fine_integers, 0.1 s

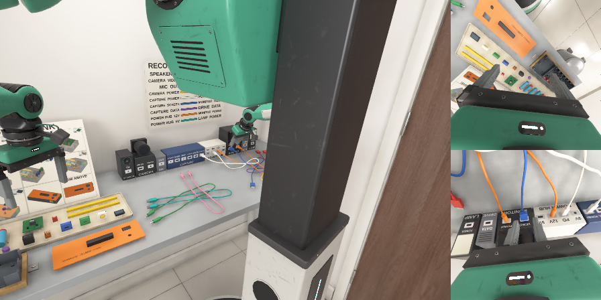R 517 -502 84, 49 -4 -87, 8 100 0, 30. L 367 342 212, 0 0 -100, -41 91 0, 110. Base. Camera -291 397 548, 64 -66 -39, -70 -71 5
51662,-50169,8383,1028,26207,-306,2985,36714,34156,21224,-6527,30704,44,11000,0,0,0

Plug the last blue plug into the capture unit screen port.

50162,-49290,8995,-916,26219,213,3373,36755,34132,21215,-6530,30710,44,11000,-10,3,0
